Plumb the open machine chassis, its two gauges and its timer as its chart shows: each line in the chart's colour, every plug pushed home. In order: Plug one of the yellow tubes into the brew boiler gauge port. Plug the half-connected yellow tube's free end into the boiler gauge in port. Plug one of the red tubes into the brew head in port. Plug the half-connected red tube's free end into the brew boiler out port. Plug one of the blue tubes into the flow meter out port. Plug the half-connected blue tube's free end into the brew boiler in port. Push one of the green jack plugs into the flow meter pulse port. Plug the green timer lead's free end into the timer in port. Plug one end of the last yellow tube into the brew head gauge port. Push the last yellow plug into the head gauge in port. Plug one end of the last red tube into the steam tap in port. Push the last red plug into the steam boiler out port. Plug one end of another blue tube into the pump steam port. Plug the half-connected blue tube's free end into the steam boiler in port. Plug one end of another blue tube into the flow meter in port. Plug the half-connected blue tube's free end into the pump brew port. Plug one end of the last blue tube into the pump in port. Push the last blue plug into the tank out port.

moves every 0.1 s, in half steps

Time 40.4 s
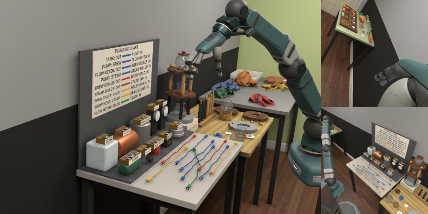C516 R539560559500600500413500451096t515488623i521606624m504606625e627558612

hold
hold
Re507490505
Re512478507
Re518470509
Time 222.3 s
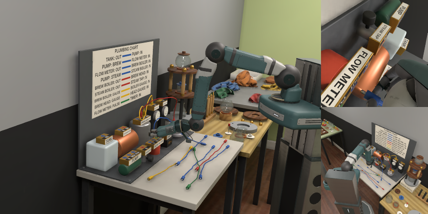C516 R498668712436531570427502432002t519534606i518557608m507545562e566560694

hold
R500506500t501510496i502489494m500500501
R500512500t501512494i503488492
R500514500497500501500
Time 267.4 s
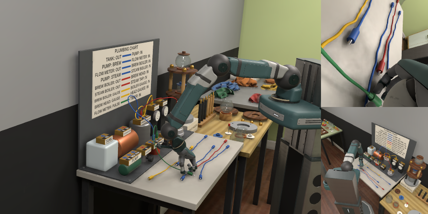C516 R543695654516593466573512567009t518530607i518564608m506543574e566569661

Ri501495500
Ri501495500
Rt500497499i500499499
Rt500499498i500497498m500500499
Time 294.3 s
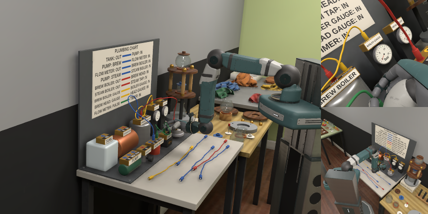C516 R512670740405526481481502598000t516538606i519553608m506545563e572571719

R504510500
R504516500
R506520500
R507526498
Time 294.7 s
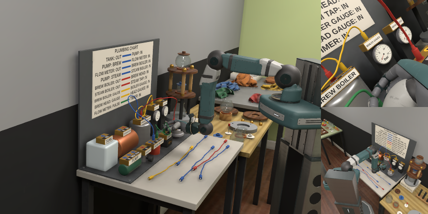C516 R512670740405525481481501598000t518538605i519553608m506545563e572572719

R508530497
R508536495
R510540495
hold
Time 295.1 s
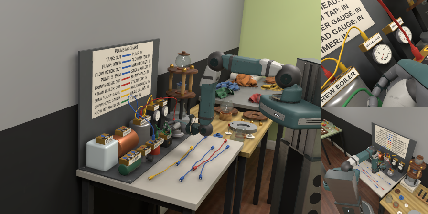C516 R512671740405524482481500598000t519538605i520553608m506545563e572574719

hold
R508530495
R508522497
R505512498
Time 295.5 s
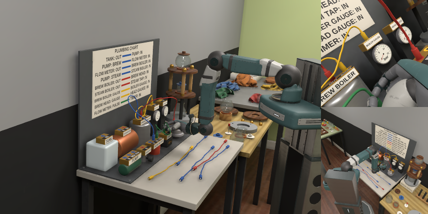C516 R512671740405525481481501598000t519538605i520553608m506545563e572573719

R503500499
R503494499
R500490500
hold
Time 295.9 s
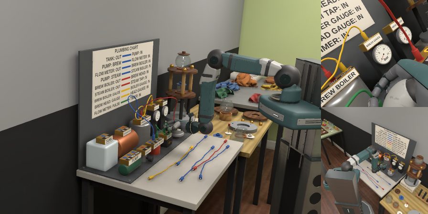C516 R512670740405526481481502598000t517538606i519552608m506545563e572571719

hold
hold
Rt504517489i504483488m500500501
Rt502507495i501495494m500500502
Rt501494501i499509499m500499506
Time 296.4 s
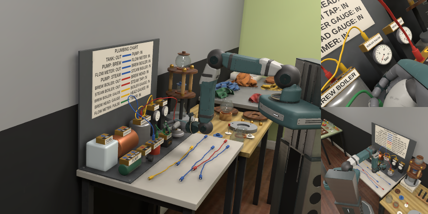C516 R512670740405525481481502598000t516538605i519553607m506545564e572571719

Rt501489501i498514500m500499510
Rt501488502i498515501
Rt500492501i499508501m500500505
Rt500498500i500502500m500500502
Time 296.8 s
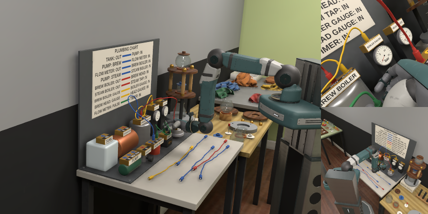C516 R512669740405526481481502598014t517526607i517568608m506544574e572570719

hold
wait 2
R508500501
R520496503500502500500
R531492503500504500500
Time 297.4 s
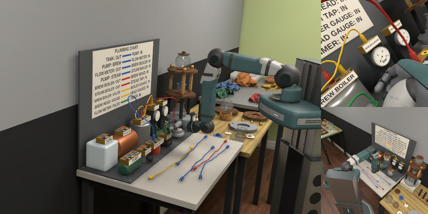C516 R514669741405526482482502598014t517527607i517567607m506544574e573570720

R537490497
R547488488500502500500
R560484478
R573484472507500494500
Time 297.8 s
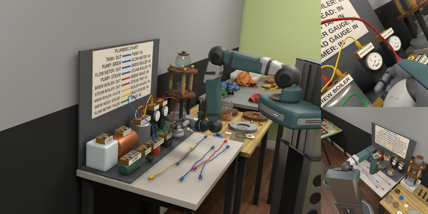C516 R525666737405527484484502599014t517527607i517567607m506544574e574567721

R578488470519496484500
R567494476530494473500
R546500486537490465500
R527506495538486461500
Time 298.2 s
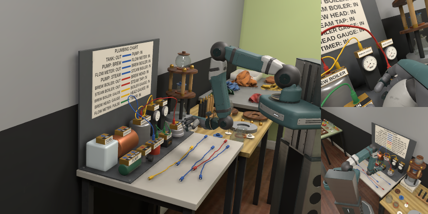C516 R538666734414549487477484596014t517527607i517567607m506544574e576562722

R517510500539484459500
R512512502538482461500
R510512502538480461500
R509512504538478461500
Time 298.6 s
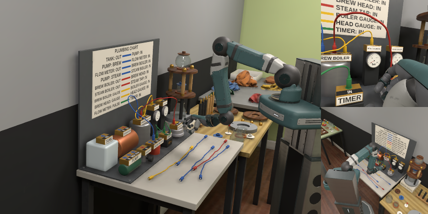C516 R541669735432574495458468585014t517527607i517567607m506544574e578556722

R509512504537476460500
R510514502537476460500
R508514501536474462500
R508514501534472462500
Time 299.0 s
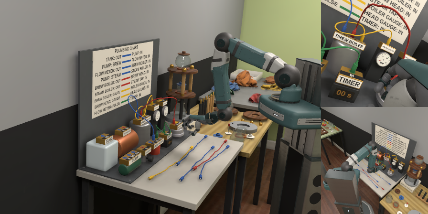C516 R544673736455589506435463566014t517527607i517567607m506544574e580550722

R507514503533472463500
R509516504533470463500
R509516504533468463500
R510516502533466463500
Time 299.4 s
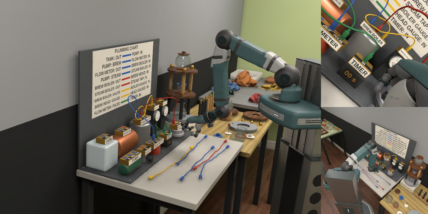C516 R547677737477595521414470541014t517527607i517567607m506544574e581547721

R511518500531466465500
R510520502530466466500
R510522502529464468500
R510524502524468471500
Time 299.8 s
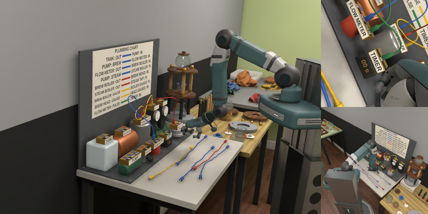C516 R550681738492593537402486513014t517527607i517567607m506544574e580546720

R508524501520472476500
R506524500516478480500
R504528500512482485500
R504530500508488490500
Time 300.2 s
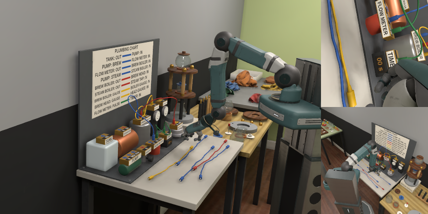C516 R551686738498589546400499497014t517527607i517567607m506544574e579549720

R502528501504494495500
R500520500
hold
hold
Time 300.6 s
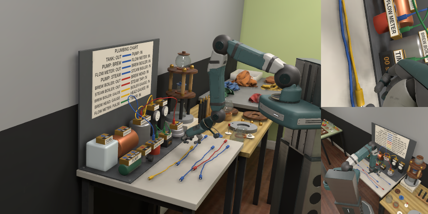C516 R552690738498588547400500496014t517527607i517567607m506544574e578553721

hold
hold
R500500500
R500502500
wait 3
R497510492500498500500
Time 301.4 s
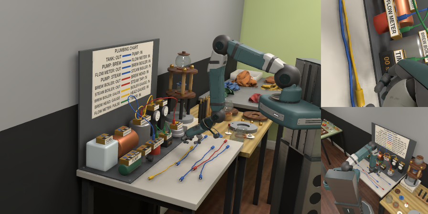C516 R552690738498588547400500496014t517527607i517567607m506544574e578553721

R494520487500496500500
R496524488
R498524493500498500500
R492516499
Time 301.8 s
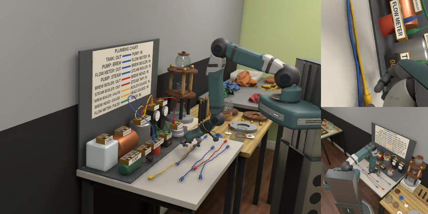C516 R551694736497588547400500494014t517527607i517567607m506544574e576558720

R483508504
R481502506
R483500504500498500500
R489500502
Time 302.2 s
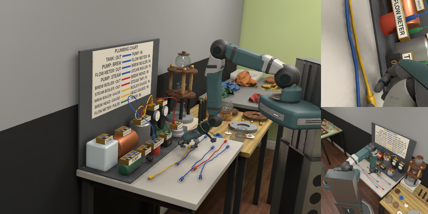C516 R547695737497588547400500493014t517527607i517567607m506544574e575559719

R496500500
hold
hold
hold
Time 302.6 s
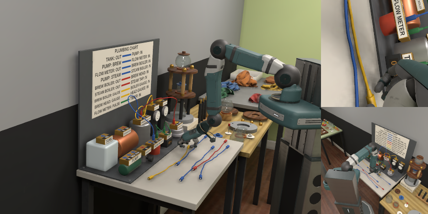C516 R547695737497588547400500493014t517527607i517567607m506544574e575559719

hold
R504504500497502501500t500505500i500495500
R507508498497504501500
Ri500495500
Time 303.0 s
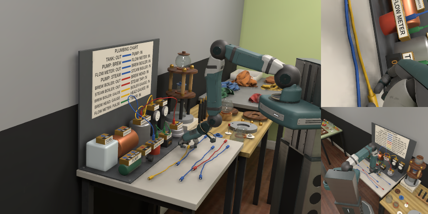C516 R547696737497589546400500494009t517530607i518564608m506544574e575560720

R503502499498502499500i500495500
hold
Rt500502500i500495500
Rt500503500i500495500
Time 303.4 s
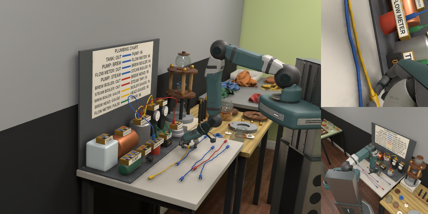C516 R548696737497589545400500495005t517532607i518560608m506544574e575559720

Rt500499500i500499500
Rt501501499i501499499m500500499
Rt501503498i501497498m500500497
R500500500t501505497i501495497
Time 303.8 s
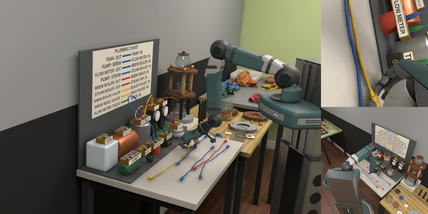C516 R548696737498589545400500495004t518532606i519559607m506544573e575559720

R500486500t501511494i501490494m500500497
R501470503499502502500t501512493i502488493m500500497
R505460508495510507500t501508496i502492497m500500497
R511458515492518510500t501507497i501494497m500500497
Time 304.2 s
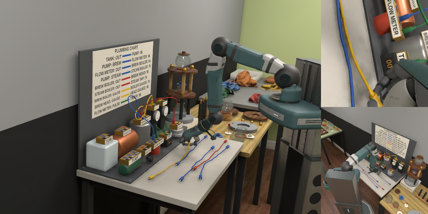C516 R548691737497590544400498498002t518534606i519557607m506544569e576555720

R517462522488526515500m500500497
R520470525484532520500m500500497
R525476531480540524500
R530480535479544528500m500501497
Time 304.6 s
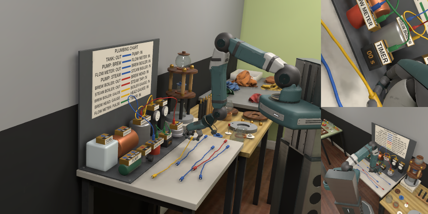C516 R552685742494594535403486521002t518534606i519558607m506544565e581550724

R533482538478544530500
R533482536478544530500t501508496i502492496
R533482538478544530500t500506496i501493496
R533482536479542533500
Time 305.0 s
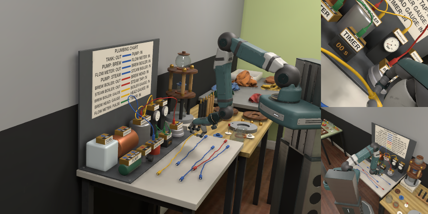C516 R558681749482596523420472553002t518534606i519558607m506545563e586550731

R533482536478542535500
R531482536478542535500
R527482536479540537500
R521482534479538539500
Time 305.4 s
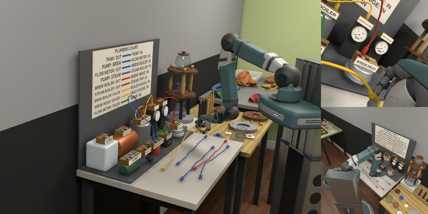C516 R564677756463592516447466578002t518534606i518558607m506545563e590552737

R514482531478536541500
R508480531480534542500
R497478529479530543500
R487478527478528545500t501507496i502492496
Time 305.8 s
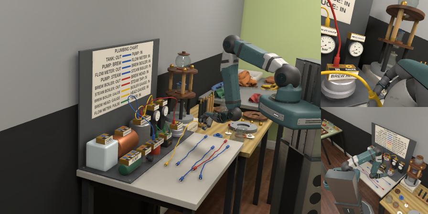C516 R564672762441579514478468592002t518534606i518558607m506545563e593555741

R476476525475524548500
R467474524475522548500
R454474525475518548500i501493496
R442476527475514548500t501508495i501491495
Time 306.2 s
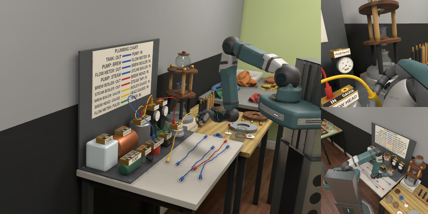C516 R557666767419557512502482598002t518534606i520558607m506545563e593556741

R432480532478508541500i501492496
R426486536484504530500t501506496i500493496
R424494535491500518500t501507496i500492496
R430500533495498509500t501509495i501490495
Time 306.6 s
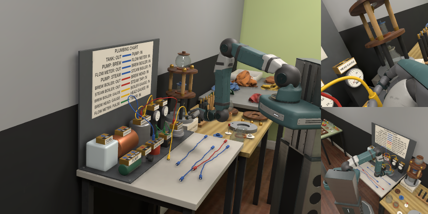C516 R541663774408539509508495600002t518534606i518558607m506545563e589559739

R442502529497496501500t501511493i502488493
R455504522t502513492i503487492
R473508515t502515491i503485491
R484512509
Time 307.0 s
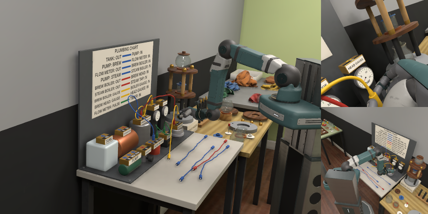C516 R531664778408538507506496600002t518535605i519558607m506545563e588561738

R494510504t501510495i502489494m500501499
Rt501506497i501493496m500501498
Rm500500499
hold
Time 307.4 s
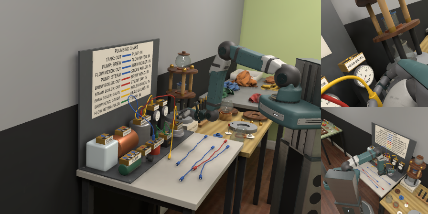C516 R530665779408538507506496600002t518534606i518558607m506546561e587562738

Rm500500501
hold
R500500500501500503500t501509495i502490494
R500504500504500506500
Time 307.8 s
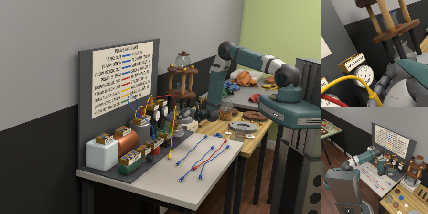C516 R530665779407537507506496600002t518534606i519558607m506545562e587562738

R498508499507500509500t501512494i502487494
R498510499508500512500
R498510499508500512500
R500508500507500509500
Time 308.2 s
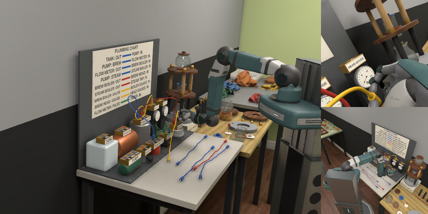C516 R530667779405530509507490599000t515535605i526555607m506546562e586569739

R500504500504500506500
Rt505512494i495489493
hold
hold
